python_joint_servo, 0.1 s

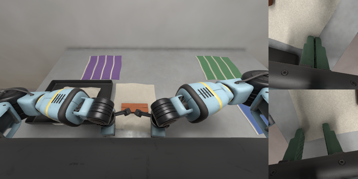R joints 102 30 -104 134 67 -84 22, 292 -96 817, -1 0 -100, 99 -10 -1, 35. L joints 90 34 -92 134 63 -93 16, 299 108 813, 1 1 -100, -99 -10 -1, 1. Torso joints 415. Base. Head 0 55. Camera 181 0 1311, 57 0 -82, 0 -100 0
right.servo_j([1.781, 0.531, -1.810, 2.341, 1.176, -1.462, 0.386])
right.gripper.move(0.035)
left.servo_j([1.570, 0.596, -1.608, 2.340, 1.097, -1.630, 0.272])
left.gripper.move(0.001)
torso.move(0.415)
base.move(0.000, 0.000, 0.000)
head.move(-0.001, 0.960)

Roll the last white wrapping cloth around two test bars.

right.servo_j([1.781, 0.530, -1.810, 2.344, 1.176, -1.464, 0.389])
left.servo_j([1.566, 0.597, -1.612, 2.335, 1.092, -1.628, 0.270])
left.gripper.move(0.000)
head.move(0.000, 0.959)
